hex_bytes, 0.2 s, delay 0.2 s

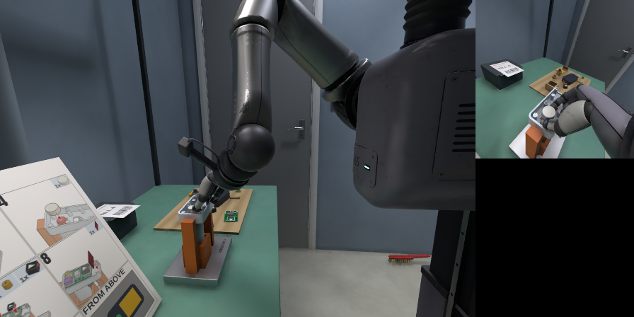R -93 191 433, -58 81 1, 2 0 100, 10, tips 14 24 104, 13 56 105, 6 37 57, -9 35 50. Base. Camera 329, -1 21 98, 100 4 0

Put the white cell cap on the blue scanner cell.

81B7F67D87FB80B7FDFFF800800800800800800800800800800800800800800800
